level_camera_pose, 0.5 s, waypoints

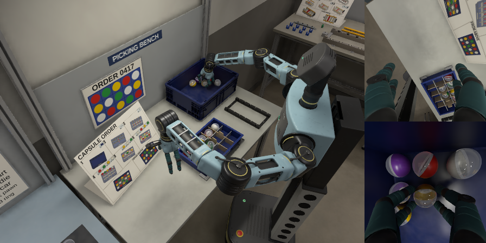R 153 1109 1431, -9 96 27, 74 24 -63, 36, tips 18 -26 131, 19 26 131, -19 25 131, -19 -26 131. L -56 910 662, 0 100 0, -40 0 92, 112, tips 18 66 131, 19 -66 131, -19 -66 131, -19 66 131. Base. Camera 1160, 0 72 69, 100 0 0
R538777608491596527574524437036t500500500i500500500m500500500r500500500 L486728416500600500460500592112t500500500i500500500m500500500r500500500 B500500500

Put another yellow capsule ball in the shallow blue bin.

R538777608491596526573524437016t500507499i500487497m500487497r500513497 L486728416500600499462500592112 B500500501
